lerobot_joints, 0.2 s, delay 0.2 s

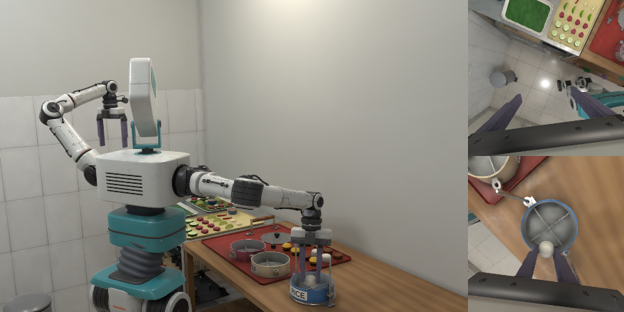R joints 80 124 -97 109 -94 82 -29, 129 -613 903, -15 -4 -99, 25 -97 0, 38. L joints 13 139 11 96 142 -105 12, 299 395 1285, 0 0 -100, 0 -100 0, 128. Torso joints 391. Base. Camera -1226 -1109 1568, 86 49 -17, 49 -87 -3
{"right_j1.pos": 79.8, "right_j2.pos": 124.1, "right_j3.pos": -96.5, "right_j4.pos": 109.3, "right_j5.pos": -93.8, "right_j6.pos": 82.0, "right_j7.pos": -28.8, "right_grip.pos": 30, "left_j1.pos": 12.8, "left_j2.pos": 138.6, "left_j3.pos": 10.8, "left_j4.pos": 95.5, "left_j5.pos": 142.1, "left_j6.pos": -105.3, "left_j7.pos": 12.2, "left_grip.pos": 100, "t1.pos": 391.2, "forward.pos": 0.0, "left.pos": 0.0, "turn_left.pos": 0.0}

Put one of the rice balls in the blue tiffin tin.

{"right_j1.pos": 80.0, "right_j2.pos": 121.6, "right_j3.pos": -103.9, "right_j4.pos": 107.6, "right_j5.pos": -96.1, "right_j6.pos": 75.1, "right_j7.pos": -28.0, "right_grip.pos": 29, "left_j1.pos": 12.8, "left_j2.pos": 138.6, "left_j3.pos": 10.8, "left_j4.pos": 95.3, "left_j5.pos": 142.1, "left_j6.pos": -105.5, "left_j7.pos": 12.1, "left_grip.pos": 100, "t1.pos": 390.1, "forward.pos": 0.0, "left.pos": 0.0, "turn_left.pos": 0.0}
